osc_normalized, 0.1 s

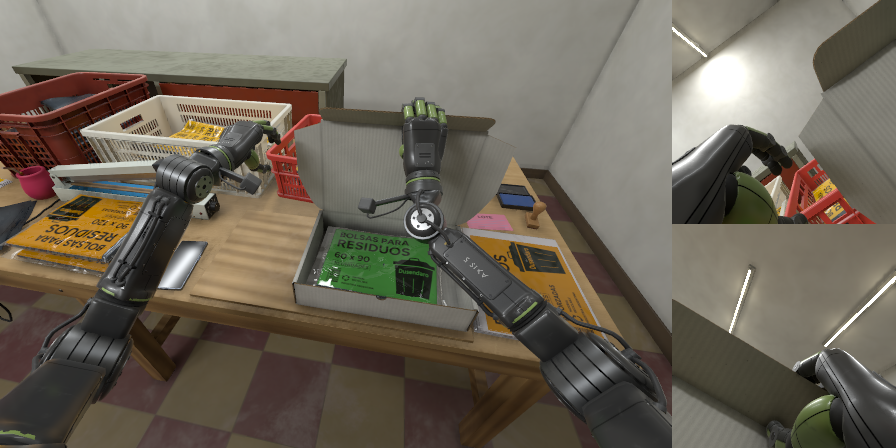R 703 -23 1128, 99 15 1, -1 2 100, 22, tips 15 31 123, 21 68 124, 4 67 124, -13 66 122, -27 76 109. L 667 265 1050, 73 -15 -67, -65 14 -75, 48, tips 15 -15 124, 23 -78 125, 7 -78 126, -10 -41 66, -21 -39 60. Base. Head 10 40. Camera 106 17 1346, 75 13 -64, 17 -98 0

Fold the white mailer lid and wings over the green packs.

[-0.004, 0.002, -0.004, 0.001, -0.038, -0.001, 0.57, -0.001, -0.009, 0.006, -0.003, 0.009, 0.005, 0.000, 0.000, 0.000, 0.000, 0.000, 0.000, 0.000, 0.000, 0.000, 0.000, 0.000, 0.000, 0.000, 0.000, 0.000, -0.01, 0.000, 0.000, 0.000, 0.000, 0.000, 0.000, 0.000, 0.000, 0.000, 0.000, 0.000, 0.000, 0.000, 0.000, 0.000, 0.000, 0.000, 0.000, 0.000, 0.000]
